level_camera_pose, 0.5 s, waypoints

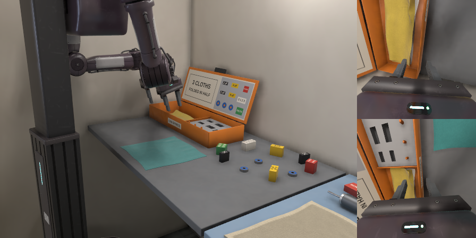R -19 358 1409, 22 97 13, -83 26 -50, 51. L -107 358 1555, 22 97 14, -83 26 -50, 52. Base. Camera 1278, 0 29 96, 100 -1 0
R495589602522597513417526450051 L473589639522597514417526450052 B500500500

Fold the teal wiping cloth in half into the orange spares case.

R492591552508600504414509449055 L471591589507600505414509449055
